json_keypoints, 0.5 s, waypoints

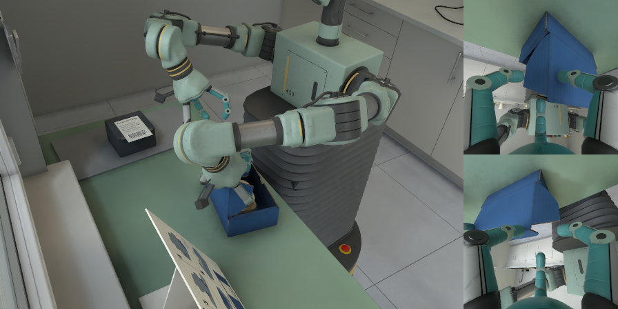R 444 4 209, -33 34 -88, -91 -36 21, 59, tips 0 -37 139, 33 19 140, -33 19 139. L 504 196 168, -55 -13 -83, 65 -68 -32, 58, tips 0 37 139, 32 -19 139, -32 -19 139. Base. Camera 980 739 839, -50 -60 -63, -79 61 4
{"right": {"points": [483.8, -36.8, 314.2, 479.9, 18.2, 200.4, 407.6, -10.3, 216.9], "thumb": [0.0, -37.3, 139.5], "index": [32.9, 18.9, 139.6], "middle": [-32.9, 18.7, 139.5]}, "left": {"points": [569.5, 211.8, 267.0, 529.5, 169.5, 154.9, 478.3, 223.3, 180.4], "thumb": [0.0, 37.2, 139.1], "index": [32.3, -19.0, 139.3], "middle": [-32.1, -18.6, 139.1]}, "base": [0.0, 0.0, 0.000]}

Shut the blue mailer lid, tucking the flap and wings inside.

{"right": {"points": [506.7, -20.9, 271.6, 485.3, 28.8, 157.5, 418.0, -3.5, 183.4], "thumb": [0.0, -37.2, 139.5], "index": [33.3, 19.2, 139.7], "middle": [-33.6, 19.1, 139.4]}, "left": {"points": [569.1, 212.0, 265.9, 528.8, 170.3, 154.0, 478.5, 223.0, 178.9], "thumb": [0.0, 36.7, 138.7], "index": [32.5, -19.0, 139.4], "middle": [-32.1, -15.7, 139.1]}, "base": [-0.1, 0.0, -0.001]}
